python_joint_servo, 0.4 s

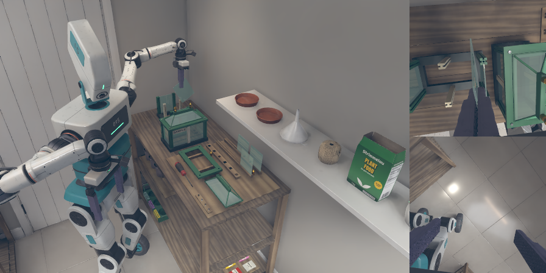R joints 159 73 -130 119 -62 105 -137, 320 -349 342, 0 0 -100, 0 -100 0, 128. L joints 56 118 -55 71 -72 103 10, 159 701 297, 1 -12 -99, 77 -63 8, 2. Torso joints 395. Base. Camera 888 -999 1159, -26 79 -56, 95 32 0
right.servo_j([2.767, 1.278, -2.261, 2.083, -1.077, 1.838, -2.382])
right.gripper.move(0.128)
left.servo_j([0.981, 2.055, -0.955, 1.233, -1.248, 1.805, 0.175])
left.gripper.move(0.002)
torso.move(0.395)
base.move(0.000, 0.000, 0.000)

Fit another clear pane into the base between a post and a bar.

right.servo_j([2.767, 1.277, -2.261, 2.082, -1.077, 1.838, -2.383])
left.servo_j([0.953, 2.091, -1.061, 1.138, -1.285, 1.771, -0.442])
left.gripper.move(0.000)
